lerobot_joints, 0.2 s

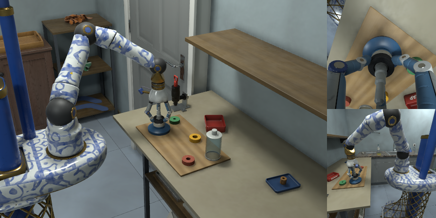R joints -54 45 -62 106 44 59 -32, 497 62 72, -1 -4 -100, 99 11 -2, 46, tips 0 -31 146, 26 15 145, -27 15 146. Torso joints 581. Base. Camera -144 -1365 982, 37 79 -48, 91 -42 0
{"j1.pos": -54.4, "j2.pos": 44.7, "j3.pos": -62.3, "j4.pos": 106.5, "j5.pos": 43.7, "j6.pos": 58.5, "j7.pos": -32.4, "grip.pos": 32, "thumb_x.pos": 0.0, "thumb_y.pos": -31.0, "thumb_z.pos": 145.9, "index_x.pos": 25.9, "index_y.pos": 15.0, "index_z.pos": 145.5, "middle_x.pos": -27.5, "middle_y.pos": 15.2, "middle_z.pos": 145.7, "t1.pos": 581.0, "forward.pos": 0.0, "left.pos": 0.0, "turn_left.pos": 0.0}

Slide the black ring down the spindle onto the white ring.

{"j1.pos": -54.5, "j2.pos": 44.6, "j3.pos": -62.3, "j4.pos": 106.4, "j5.pos": 43.7, "j6.pos": 58.5, "j7.pos": -32.4, "grip.pos": 30, "thumb_x.pos": 0.0, "thumb_y.pos": -31.1, "thumb_z.pos": 146.0, "index_x.pos": 26.0, "index_y.pos": 15.1, "index_z.pos": 145.5, "middle_x.pos": -27.5, "middle_y.pos": 15.2, "middle_z.pos": 145.7, "t1.pos": 580.9, "forward.pos": 0.1, "left.pos": 0.0, "turn_left.pos": 0.0}
